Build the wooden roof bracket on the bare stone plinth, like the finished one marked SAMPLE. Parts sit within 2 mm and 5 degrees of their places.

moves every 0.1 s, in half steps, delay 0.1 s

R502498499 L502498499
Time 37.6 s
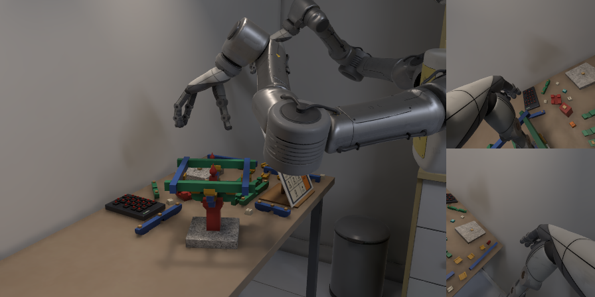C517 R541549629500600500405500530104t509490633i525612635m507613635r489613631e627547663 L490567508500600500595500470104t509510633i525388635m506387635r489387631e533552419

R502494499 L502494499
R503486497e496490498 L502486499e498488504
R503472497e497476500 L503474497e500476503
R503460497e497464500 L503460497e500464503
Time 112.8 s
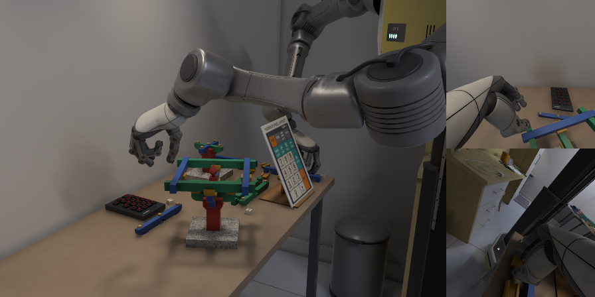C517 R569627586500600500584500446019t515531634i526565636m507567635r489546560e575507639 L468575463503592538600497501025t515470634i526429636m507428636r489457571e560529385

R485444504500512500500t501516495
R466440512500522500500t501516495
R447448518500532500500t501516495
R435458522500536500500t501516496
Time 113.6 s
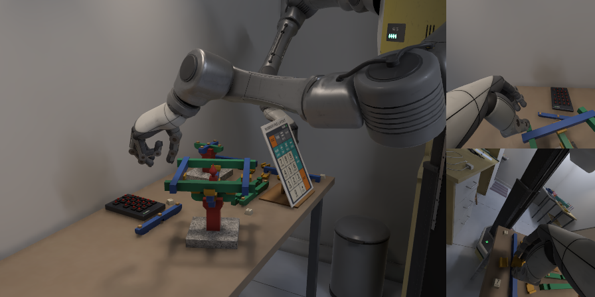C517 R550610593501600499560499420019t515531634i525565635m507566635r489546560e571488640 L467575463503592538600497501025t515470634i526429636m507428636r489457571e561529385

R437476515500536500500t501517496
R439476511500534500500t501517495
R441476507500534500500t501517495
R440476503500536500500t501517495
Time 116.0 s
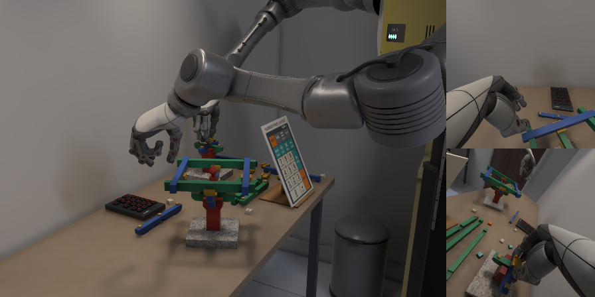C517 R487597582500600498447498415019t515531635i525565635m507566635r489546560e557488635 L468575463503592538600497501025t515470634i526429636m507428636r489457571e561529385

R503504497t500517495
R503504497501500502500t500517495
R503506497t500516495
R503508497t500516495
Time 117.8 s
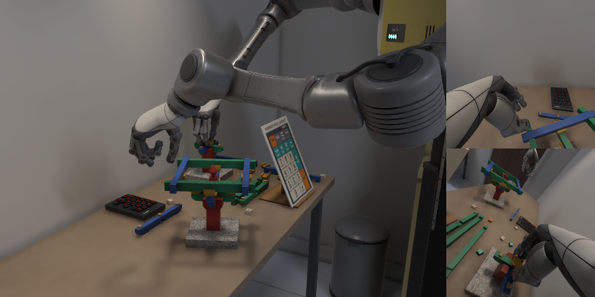C517 R487599582498600501447500415027t515528634i525569635m507571636r489546561e557489635 L468575463503592538600497501025t515470634i526429636m507428636r489457571e561529385

Rr500499506
Rr500499505
R504494499r500498504
R507470499t500503500i500499500
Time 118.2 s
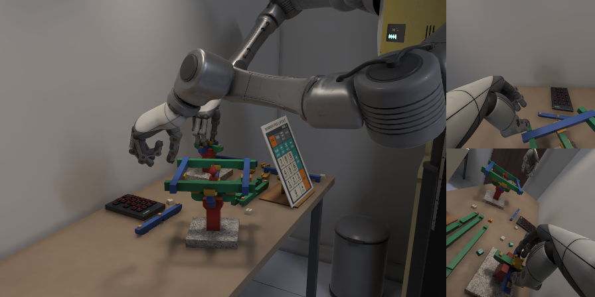C517 R487599582498600501447500415042t514521634i525580635m507576636r489544570e557489635 L468575463503592538600497501025t515470634i526429636m507428636r489457571e561529385

R518450503499498498500t500505499i500499500m499499499
R550466513496496493500t501510499i500496500m499496499r500500498
R582500523491492486500t500502500i500498500m500501500r500501500
R593528527490492482500t500501500i500499500m500501500
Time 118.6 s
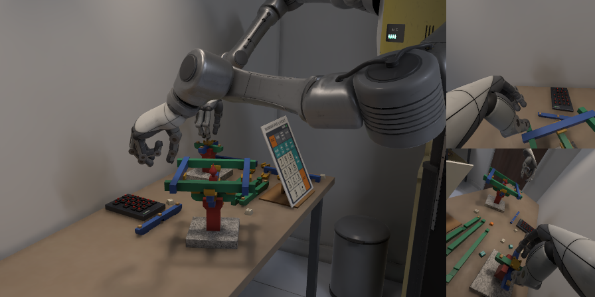C517 R495593584501600499449500414033t515527633i525578635m506574635r489543570e561480636 L468575463503592538600497501025t515470634i526429636m507428636r489457571e561529385

R593542527490490482500t500497500i500499500r500500501
R587556527490490482500t500499500m500501500
R579564526490490482500
R565576519492492484500i500499500
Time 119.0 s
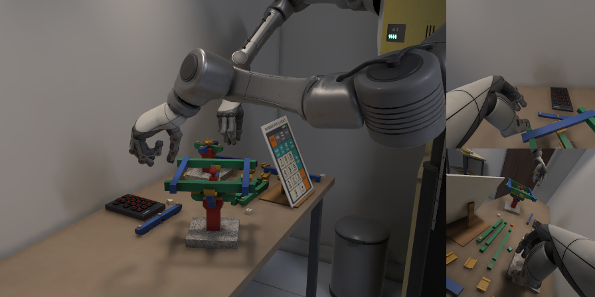C517 R512601589512599493454500411035t514525634i525577635m507576635r489544571e565484638 L468575463503592538600497501025t515470634i526429636m507428636r489457571e561529385

R550582513495494488500
R530570509499498493500e499566493
R515552503
R507526499
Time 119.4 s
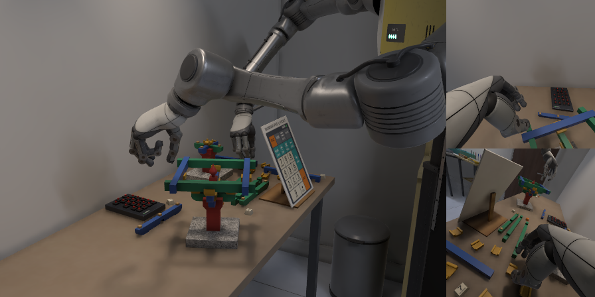C517 R523619593522597490458500409035t514525634i525576635m507576635r489543571e568502638 L468575463503592538600497501025t515470634i526429636m507428636r489457571e561529385

hold
hold
R502498499
R502500499i500499500m500498500
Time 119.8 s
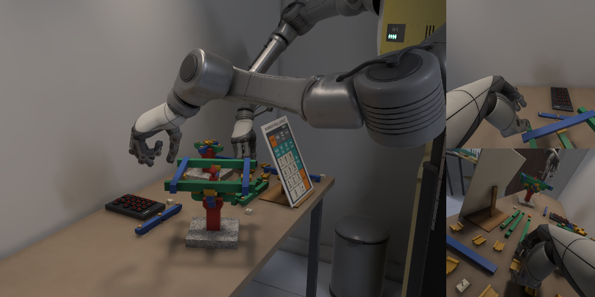C517 R523622593522597490458500409035t514525634i525576635m507576635r489543571e568502638 L468575463503592538600497501025t515470634i526429636m507428636r489457571e561529385

R500510500t501504500i500496500m500495500
R500520500500498500500
R502522499i500496500m500495500
R503516497t500503500i500496500m500495500
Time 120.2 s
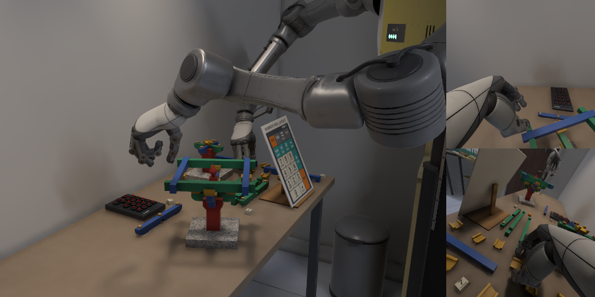C517 R523624593522597490458500409029t515528634i525573635m507572635r489543571e568505637 L468575463503592538600497501025t515470634i526429636m507428636r489457571e561529385

R502508499i500496500m500495500
Rt500503500i500496500m500495500
Rt500498500i500496500m500498500
Rt500501500i500499500
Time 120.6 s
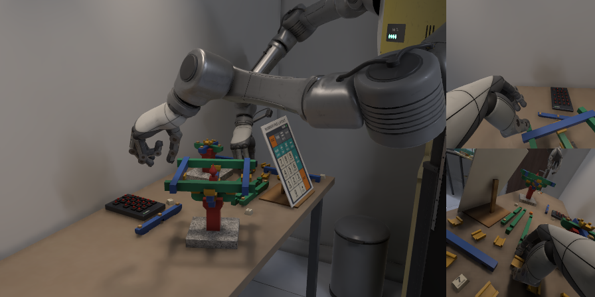C517 R523627593522597490459500409022t515530634i525569635m507567636r489543571e568508637 L468575463503592538600497501025t515470634i526429636m507428636r489457571e561529385

Rt501507498i500498499m500497498r500500499
Rt501514497i499497499m500495498r500500497
Rt501515496i499495498m500494497
R503496497t501514496i499494498m500493497r500500497
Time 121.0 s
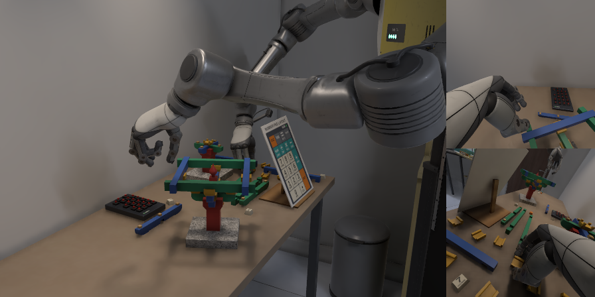C517 R523627593522597490459500409020t515531634i525568635m507567635r489543569e568508637 L468575463503592538600497501025t515470634i526429636m507428636r489457571e561529385

R503488497t501513497i499493498r500500497
R503464500t501513497r500500497
R502436499t501513497r500500497
R497414497t501513497r500501497
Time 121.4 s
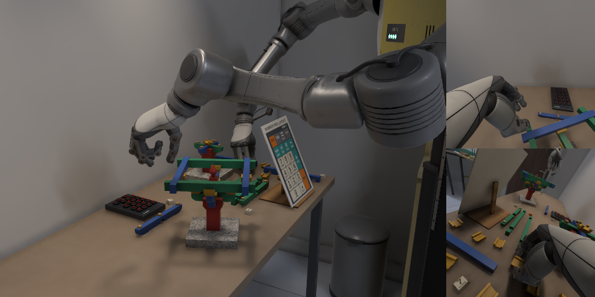C517 R523624593522597490458500409020t515531634i525568635m507567635r489543566e568505637 L467575463503592538600497501025t515470634i526429636m507428636r489457571e561529385

R490402490t501513496r500501497e488416505
R473404480t501513496r500501497
R455414470500502500500t501513496r500501498
R437430461t501513497
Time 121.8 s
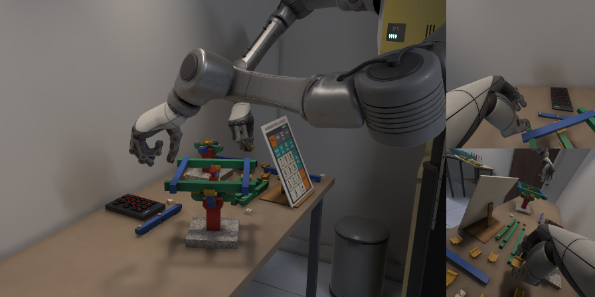C517 R520604591522597491458501409020t515531634i525568635m507567635r489545562e567487639 L468574463503592538600497501025t515470634i526429636m507428636r489457571e561529385

R426446455t501513497r500502499
R421464451498502501500t501513497
R425480453t501513496
R448506465500502500500t501513496
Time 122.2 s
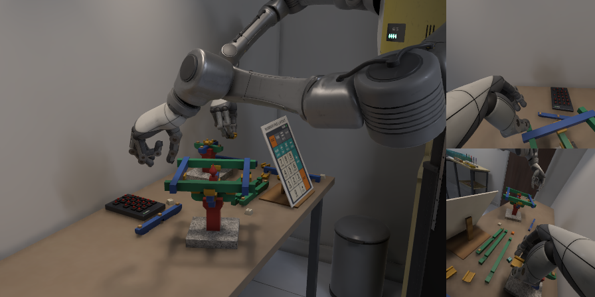C517 R504593582522597490457501410020t515531634i525568635m507567635r489546561e561486637 L468575463503592538600497501025t515470634i526429636m507428636r489457571e561529385

R473524480t501513496i500494498
R492518491t501513497
R500506497t501513497
Rt501513497
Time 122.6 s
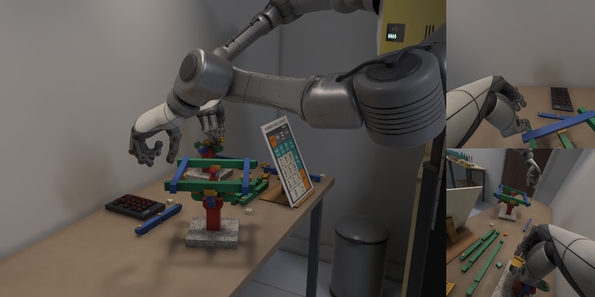C517 R496596577522597490457501410020t515531634i526567635m507567635r489547560e557494634 L467575463503592538600497501025t515470634i526429636m507428636r489457571e561529385

Rt501514497i499495499
Rt501514497
R503500500t501514496
R503504500500502500500t501513496
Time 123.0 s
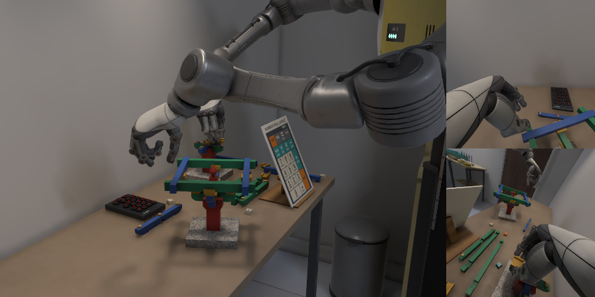C517 R496596577522597490457501410020t515532634i526568635m507567635r489547560e557494634 L468575463503592538600497501025t515470634i526429636m507428636r489457571e561529385

R504504499t501513496i499494498
R504504499t501513496e492502496
R504506499t501513496e492502496
R503504497t501513496e495510497
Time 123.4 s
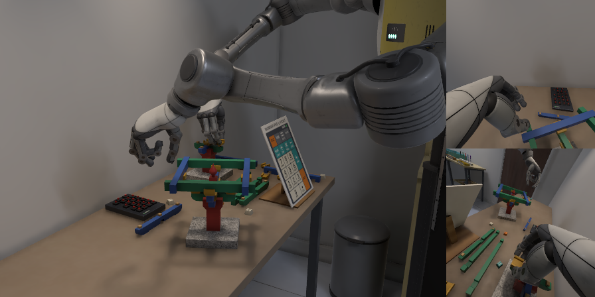C517 R497597577522597490456501410020t515532634i526568635m507567635r489547560e556494634 L468575463503592538600497501025t515470634i526429636m507428636r489457571e561529385

R502504499t501513496
R501502502500498500500t501513497
hold
hold
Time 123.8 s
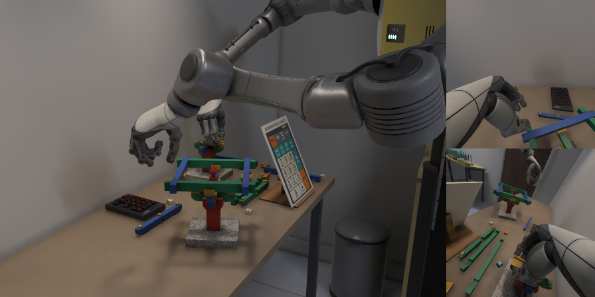C517 R496598577522597490456500410020t515532634i526568635m507567635r489547560e556495634 L468575463503592538600497501025t515470634i526429636m507428636r489457571e561529385

R502498499
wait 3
Rt501507498i499497499m499496499
Rt500499500i500499500m500499500
Ri500501500m500501500
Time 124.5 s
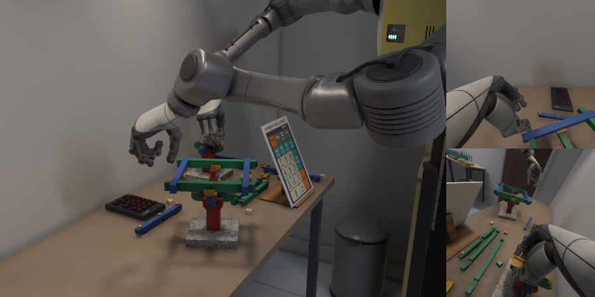C517 R496598577522597490457501410020t515531634i526568635m507567635r489547560e556495634 L468575463503592538600497501025t515470634i526429636m507428636r489457571e561529385

hold
Rt500500499i500502500m500501500
Rt500499500m500501500
Rt499495500i500505500m500506500
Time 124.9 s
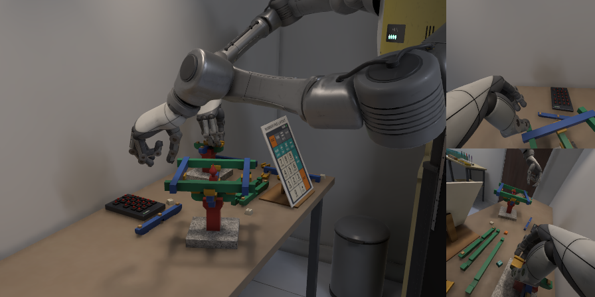C517 R496598577522597490457501410024t515529634i526570635m507569635r489547560e556495634 L468575463503592538600497501025t515470634i526429636m507428636r489457571e561529385

Rt499492500i500508500m500510500r500498505
Rt499494500r500497507
Rt500498500r500497507
Ri500502500r500499506
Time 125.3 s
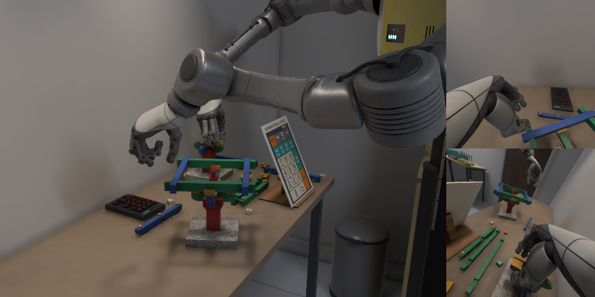C517 R496598577522597490457501410039t514523634i526577635m507578635r489544566e556495634 L468575463503592538600497501025t515470634i526429636m507428636r489457571e561529385

hold
R504484499500496500500r500500503
R510460500501492502500
R520458499503482503500
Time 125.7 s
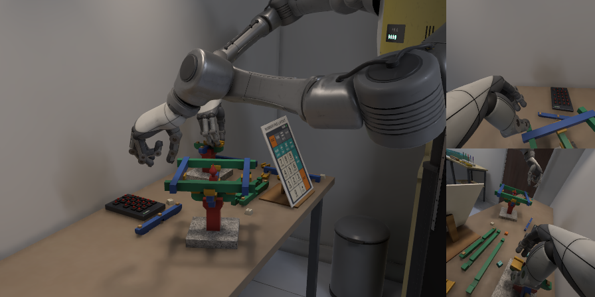C517 R497596577522597490458501409039t514523634i526578635m507578635r489543571e556495634 L467575463503592538600497501025t515470634i526429636m507428636r489457571e561529385

R533478499501472504500
R541498500501464504500
R541510500501462504500
R537514498501462504500
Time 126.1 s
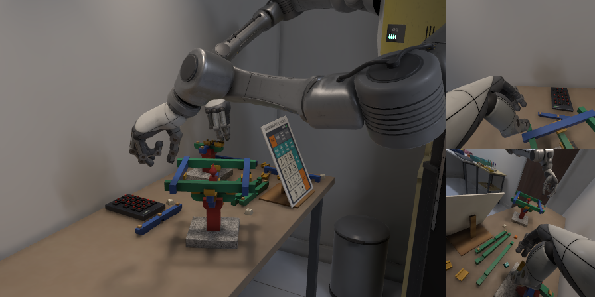C517 R503593578520598497479501402039t514523634i526578635m507578635r489543571e558490635 L468575463503592538600497501025t515470634i526429636m507428636r489457571e561529385

R536516499499462506500
R536516499499462506500
R536516499501462504500
R533518499501462504500
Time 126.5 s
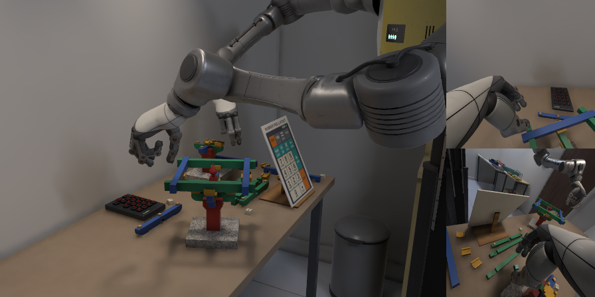C517 R510597578516599501508500400039t514523634i526578635m507578635r489543571e558494635 L468575463503592538600497501025t515470634i526429636m507428636r489457571e561529385

R531518500498464504500
R531518500498464504500e492520494
R531518500498462504500e488518492
R531516500498462504500
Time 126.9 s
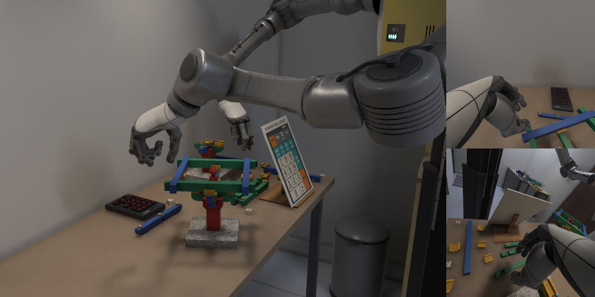C517 R517601578512599504535500406039t514523634i526578635m507578635r489543571e557497634 L468575463503592538600497501025t515470634i526429636m507428636r489457571e561529385

R531516500498462504500
R531518500497462505500
R531520500497462505500
R530520501498464504500
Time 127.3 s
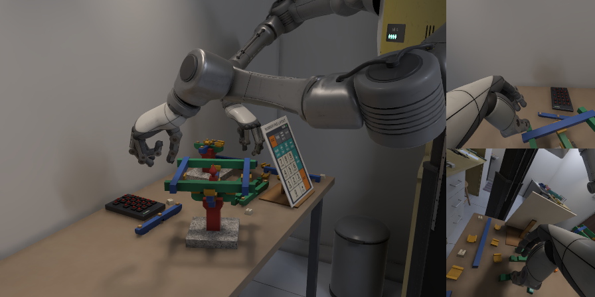C517 R523606579507600504561500420039t514523634i526578635m507578635r489543571e556501633 L468575463503592538600497501025t515470634i526429636m507428636r489457571e561529385

R531520500498464504500
R531522500495462504500
R530524501495462504500
R530528501497464503500
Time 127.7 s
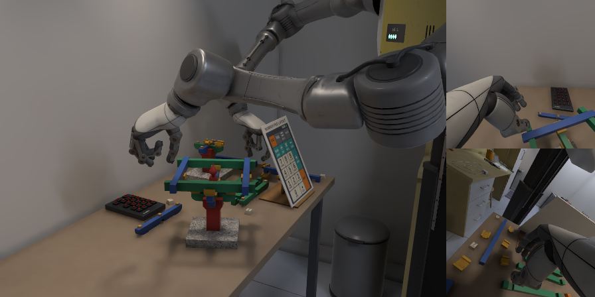C517 R529611579502600503580500441039t514523634i526578635m507578635r489543571e556505632 L468575463503592538600497501025t515470634i526429636m507428636r489457571e561529385

R528532500497462503500
R526534500496466501500
R520536499496474501500
R514528501498484501500
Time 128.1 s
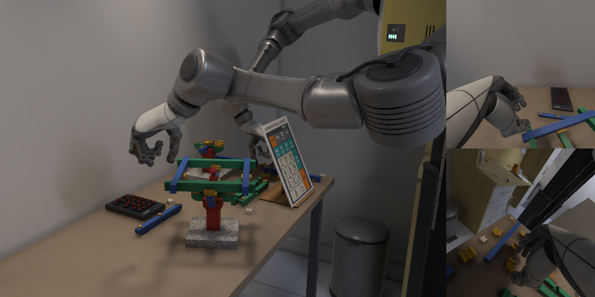C517 R534620579501600499594499465039t514523634i526578635m507578635r489543571e556513630 L468575463503592538600497501025t515470634i526429636m507428636r489457571e561529385

R507512499
hold
R502498499
hold
R502504499t500503500i500497500m499496500
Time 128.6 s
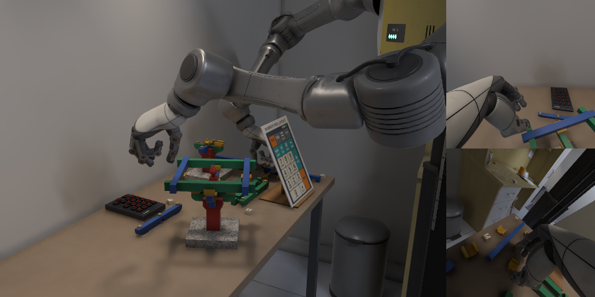C517 R535622579500600499595500468039t514523634i526578635m507578635r489543571e556514630 L468575463503592538600497501025t515470634i526429636m507428636r489457571e561529385

R503516497t501504500i500495500m499495500
R503524497m500495500
R503522497501498502500t501503500i500495500m500495500
R503514497t500503500i500495500m500495500
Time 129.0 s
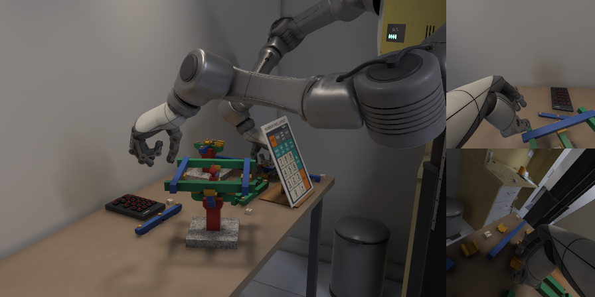C517 R535625579500600499595499468031t515527634i526574635m507574635r489543571e556517629 L468575463503592538600497501025t515470634i526429636m507428636r489457571e561529385

R502506499m500495500
R502500499t500503500i500495500m500495500
Rt501503500i500495500m500495500
Rt500501500i500495500m500494500
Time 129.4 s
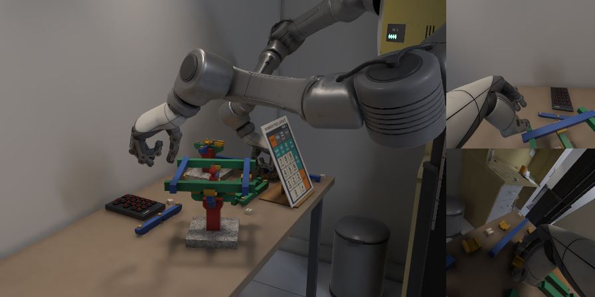C517 R535627579500600500595500469023t515529634i526568635m507568636r489543571e556519628 L468575463503592538600497501025t515470634i526429636m507428636r489457571e561529385

Rt500502500i499499500m500498499
Rt501509498i499498499m500497498r500500498
Rt501515496i499496498m500496497r500500497
Rt501516496i499494498m500494497r500500497
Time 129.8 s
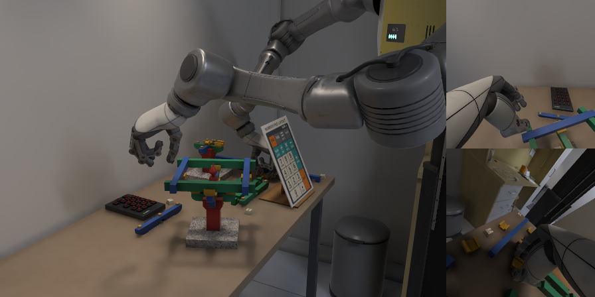C517 R535627579500600500595500469021t515530634i526567635m507566635r489543570e556519628 L468575463503592538600497501025t515470634i526429636m507428636r489457571e561529385

R502496499t501515496i499493498m499492497r500500497
R502494499t501514497r500500497
R502476499t501514497r500500497
R503448500t501514496r500500497
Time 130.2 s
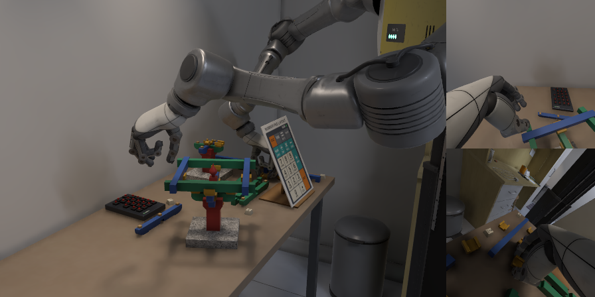C517 R535627579500600500595500469020t515531634i526567635m507566635r489543567e556518628 L468575463503592538600497501025t515470634i526429636m507428636r489457571e561529385

R502424499500504500500t501514496r500501497
R497410500500508500500t501514496r500501497
R487416500500516500500t501514496r500501497
R478432502499528498500t501514496r500501498
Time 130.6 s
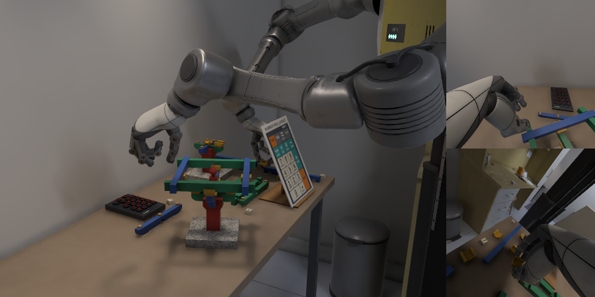C517 R534610579499600500594501465020t515531634i526567635m506566635r489544563e557503633 L468575463503592538600497501025t515470634i526429636m507428636r489457571e561529385

R473450502499536498500t501514496
R468458503500538500500t501514496r500502499
R465466505500538500500t500514496e497466503
R464470504500538500500t500514496
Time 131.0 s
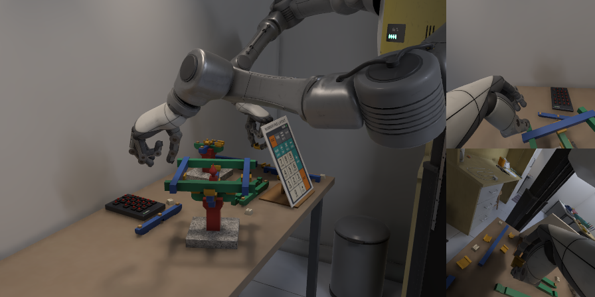C517 R528600580499600500583501445020t515531634i526567635m506566635r489546561e557496634 L468575463503592538600497501025t515470634i526429636m507428636r489457571e561529385

R463474502500538500500t500514496
R461476503500538500500t500514496
R463478505500538500500t500514496
R463482505498536501500t500514496
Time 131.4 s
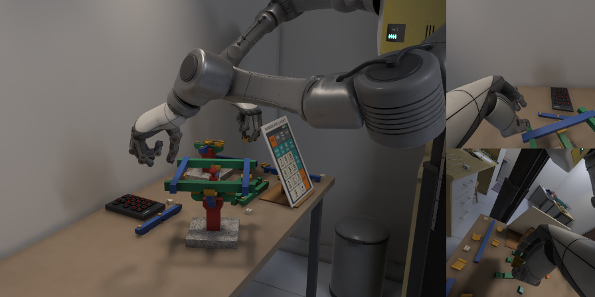C517 R520595581500600501564500423020t515531634i526567635m506566635r489547560e557490635 L468575463503592538600497501025t515470634i526429636m507428636r489457571e561529385

R463484505498536501500t500514496
R463484505500538500500t500514496m500493497
R461482503501538502500t500514496
R463484502501538502500t500514496
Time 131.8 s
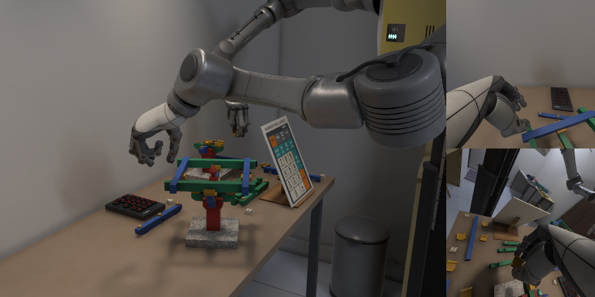C517 R511592582500600500540500408020t515531634i526567635m506566635r489547560e558488635 L468575463503592538600497501025t515470634i526429636m507428636r489457571e561529385

R464484504500538500500t500514496
R463484505498536501500t500514496
R460482505500536503500t500514496
R461482503501538502500t500514496
